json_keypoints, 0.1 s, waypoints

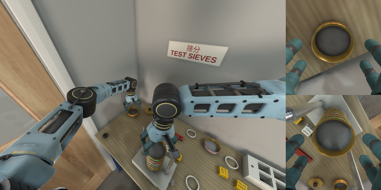R 322 13 229, 0 0 -100, -51 86 0, 81, tips 19 -49 131, 19 49 131, -19 49 131, -19 -49 131. L 627 236 72, 0 0 -100, -59 81 0, 87, tips 19 52 131, 19 -51 131, -19 -51 131, -19 51 132. Base. Camera 139 23 601, 77 20 -61, 25 -97 0
{"right": {"points": [321.6, 13.0, 349.0, 347.8, -30.8, 229.1, 295.9, 56.4, 228.9], "thumb": [18.6, -48.7, 131.2], "index": [18.6, 49.0, 131.2], "middle": [-18.6, 49.2, 131.3], "ring": [-18.6, -48.7, 131.3]}, "left": {"points": [626.7, 235.4, 191.9, 595.2, 279.1, 72.1, 658.1, 192.7, 71.7], "thumb": [18.8, 51.7, 131.1], "index": [18.6, -51.3, 130.7], "middle": [-18.6, -51.1, 130.8], "ring": [-18.6, 50.8, 131.6]}, "base": [0.0, 0.0, 0.000]}

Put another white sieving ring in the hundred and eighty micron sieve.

{"right": {"points": [321.4, 11.2, 394.5, 341.9, -22.9, 274.6, 301.4, 45.0, 274.5], "thumb": [18.6, -36.7, 131.2], "index": [18.6, 37.0, 131.2], "middle": [-18.6, 38.2, 131.3], "ring": [-18.6, -36.7, 131.2]}, "left": {"points": [626.9, 235.0, 192.1, 595.7, 278.4, 72.3, 658.1, 192.7, 71.9], "thumb": [18.7, 51.7, 131.0], "index": [18.6, -51.4, 130.6], "middle": [-18.6, -50.6, 131.6], "ring": [-18.6, 51.4, 131.6]}, "base": [0.2, 0.2, 0.000]}
